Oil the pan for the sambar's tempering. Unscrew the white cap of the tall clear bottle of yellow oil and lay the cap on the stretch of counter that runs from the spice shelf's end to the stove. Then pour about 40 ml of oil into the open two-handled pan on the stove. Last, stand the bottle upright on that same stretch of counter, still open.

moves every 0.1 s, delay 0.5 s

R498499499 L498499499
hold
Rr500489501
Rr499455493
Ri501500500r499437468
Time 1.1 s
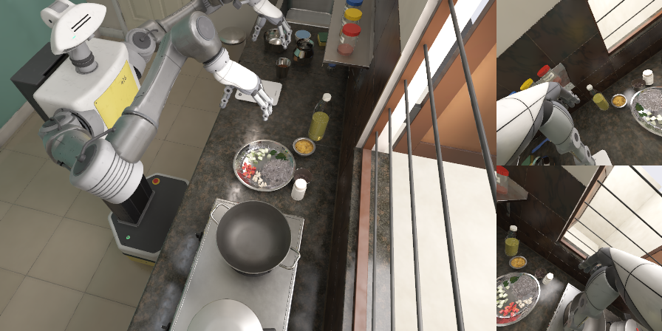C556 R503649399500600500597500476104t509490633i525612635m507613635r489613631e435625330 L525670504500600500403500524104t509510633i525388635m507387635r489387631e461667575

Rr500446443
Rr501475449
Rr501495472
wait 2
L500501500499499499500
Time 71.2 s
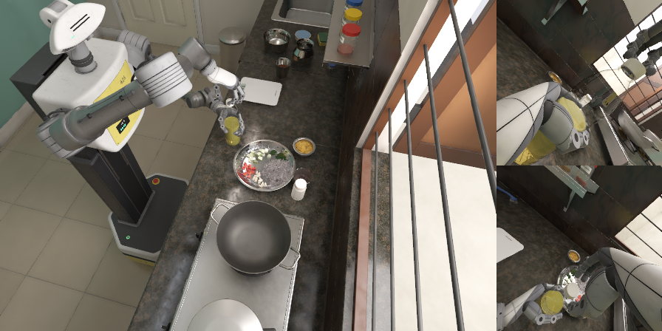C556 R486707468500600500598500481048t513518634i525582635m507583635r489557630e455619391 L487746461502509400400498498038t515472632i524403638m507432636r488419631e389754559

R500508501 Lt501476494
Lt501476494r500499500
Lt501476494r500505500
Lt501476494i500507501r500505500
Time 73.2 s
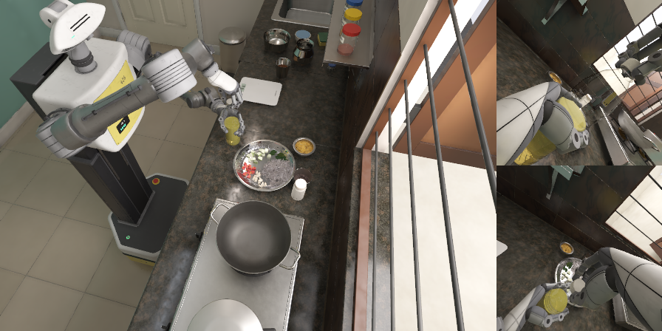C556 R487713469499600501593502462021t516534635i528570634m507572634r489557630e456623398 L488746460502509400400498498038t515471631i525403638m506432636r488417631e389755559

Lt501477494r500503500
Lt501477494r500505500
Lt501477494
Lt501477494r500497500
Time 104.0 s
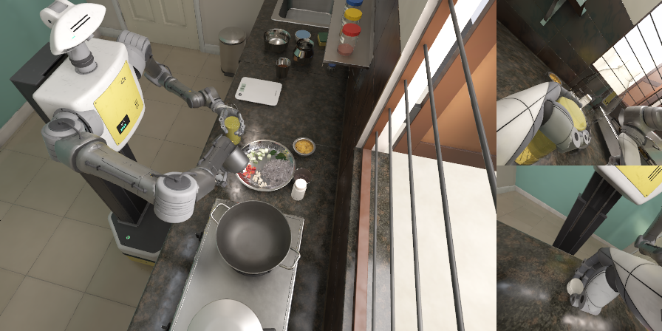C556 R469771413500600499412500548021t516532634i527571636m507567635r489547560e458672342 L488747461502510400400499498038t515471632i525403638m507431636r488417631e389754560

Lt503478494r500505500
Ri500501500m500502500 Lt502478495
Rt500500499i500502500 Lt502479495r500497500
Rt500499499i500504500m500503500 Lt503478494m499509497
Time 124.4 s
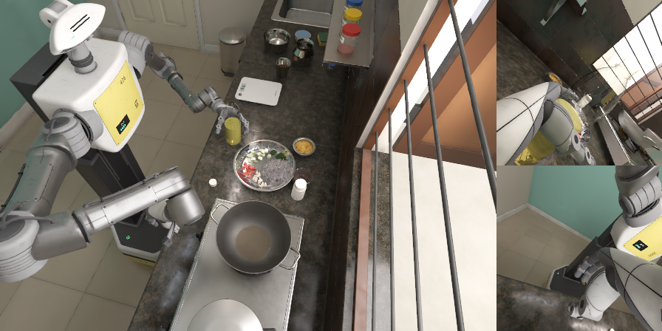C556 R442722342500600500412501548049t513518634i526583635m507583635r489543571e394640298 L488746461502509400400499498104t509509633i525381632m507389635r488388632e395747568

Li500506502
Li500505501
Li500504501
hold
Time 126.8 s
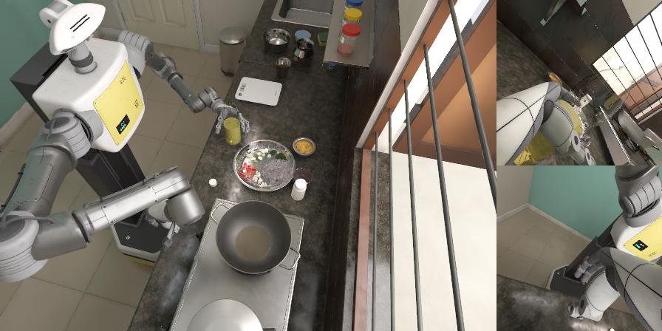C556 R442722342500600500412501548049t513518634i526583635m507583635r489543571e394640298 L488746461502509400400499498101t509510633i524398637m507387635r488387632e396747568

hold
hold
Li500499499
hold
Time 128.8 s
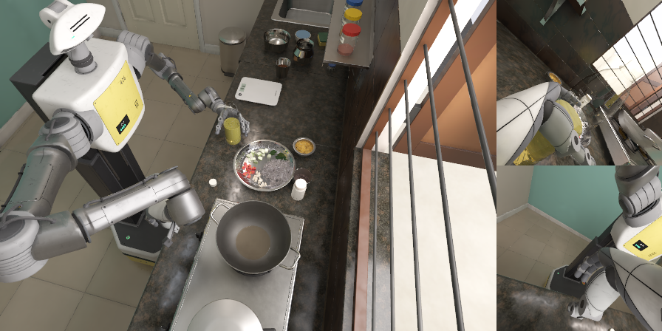C556 R442722342500600500412501548049t513518634i526583635m507583635r489543571e394640298 L488747461502509400400499498101t509510633i524398637m507387635r488387632e396748568

L498490540i500493499
L498483543503500500500i501491498
L499475541505500500500i501492498
L499471536507500500500
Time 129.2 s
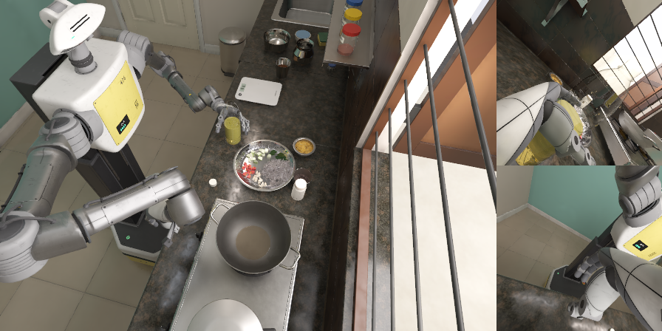C556 R442722342500600500412501548049t513518634i526583635m507583635r489543571e394640298 L488746464502509400400499498101t509510633i524398637m507387635r488387632e395745570

L498471530507500500500i500498500
L498476522506500500500
L499482515504500500500
L499490508
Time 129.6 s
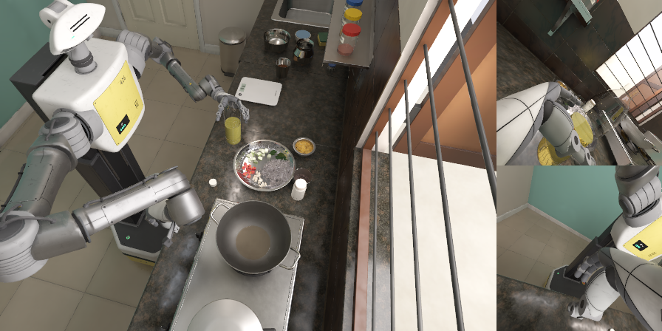C556 R442722342500600500412501548049t513518634i526583635m507583635r489543571e394640298 L487742479502511401400499498104t509510633i524392636m507387635r488387632e392731582

L499496503
hold
hold
hold
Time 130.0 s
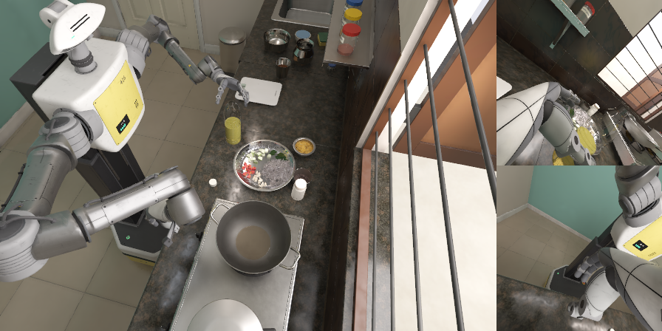C556 R442722342500600499412501548049t513518634i526583635m507583635r489543571e394640298 L487732492502521402400499498104t509510633i525387635m507387635r488387632e391711593

L499499500
hold
hold
hold
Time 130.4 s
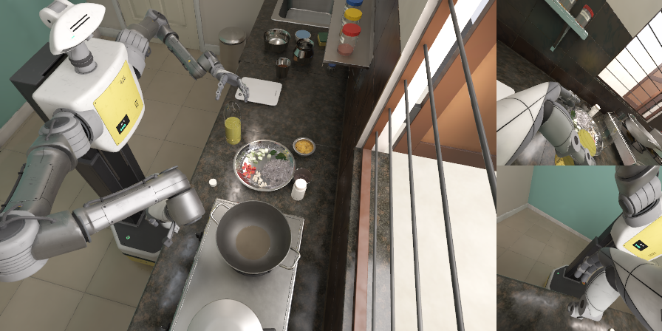C556 R442722342500600499412501548049t513518634i526583635m507583635r489543571e394640298 L487729494502523403400499498104t509510633i525388635m507387635r488387632e391707594

hold
hold
hold
hold
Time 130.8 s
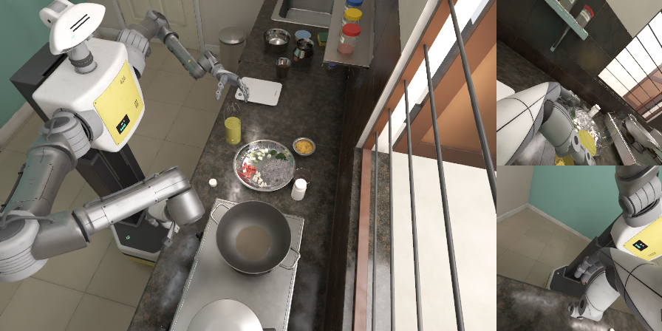C556 R442722342500600499412501548049t513518634i526583635m507583635r489543571e394640298 L487729494502522403400499498104t509510633i525388635m507387635r488387632e391707594

hold
hold
hold
hold
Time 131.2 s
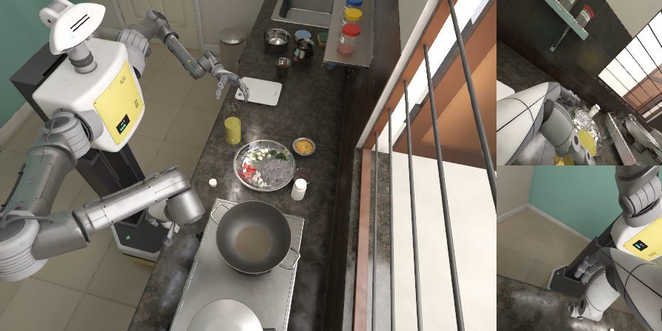C556 R442722342500600499412501548049t513518634i526583635m507583635r489543571e394640298 L487729494502522403400499498104t509510633i525388635m507387635r488387632e391707594

hold
hold
hold
hold
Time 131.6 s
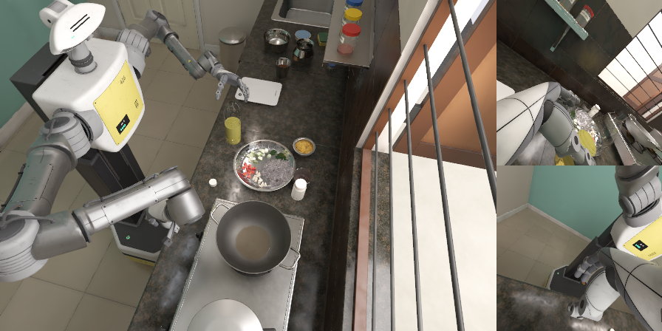C556 R442722342500600499412501548049t513518634i526583635m507583635r489543571e394640298 L487729494502522403400499498104t509510633i525388635m507387635r488387632e391707594

done
